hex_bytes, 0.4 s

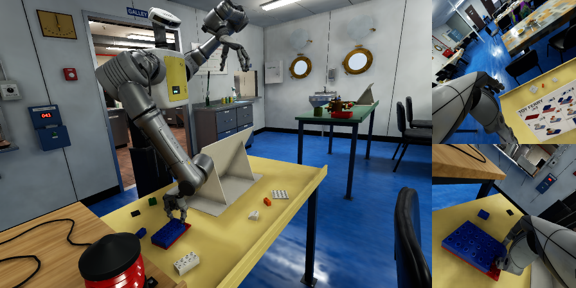R -174 449 663, -2 100 1, -87 -2 50, 16, tips 15 28 134, 16 73 135, 7 48 68, -11 47 60. L 81 -65 1039, -7 99 8, -86 -10 51, 104, tips 9 10 133, 25 -112 135, 6 -113 135, -11 -113 131. Base. Camera 477, -2 27 96, 100 8 0

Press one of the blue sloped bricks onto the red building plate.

7FD7FC7FE800800800BEB7EE7948017F98768038017FC8478007D9859800800800800800800000800800800800800800800800800800800800800800800
